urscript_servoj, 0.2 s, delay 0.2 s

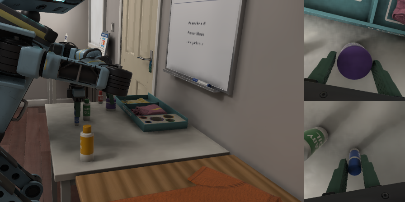R joints 105 9 -95 121 76 -91 113, 295 21 837, -2 0 -100, 0 -100 0, 24. L joints 102 49 -86 115 -114 82 -114, 497 219 835, 21 0 -98, -1 -100 0, 65. Torso joints 393. Base. Camera 130 -1210 1248, 38 89 -26, 92 -37 7
servoj([1.8291, 0.1558, -1.6505, 2.1168, 1.3329, -1.5797, 1.9708]) # right
rq_move(198) # right
servoj([1.7793, 0.8626, -1.4974, 1.9984, -1.9878, 1.4273, -1.9930]) # left
rq_move(105) # left
set_torso([0.393])
set_base([0.000, 0.000, 0.0000])

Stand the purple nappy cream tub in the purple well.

servoj([1.8381, 0.1551, -1.6622, 2.1153, 1.3376, -1.5661, 1.9726]) # right
rq_move(212) # right
servoj([1.7764, 0.8620, -1.4990, 1.9966, -1.9895, 1.4250, -1.9935]) # left
rq_move(119) # left
set_torso([0.394])
set_base([0.000, 0.000, 0.0003])
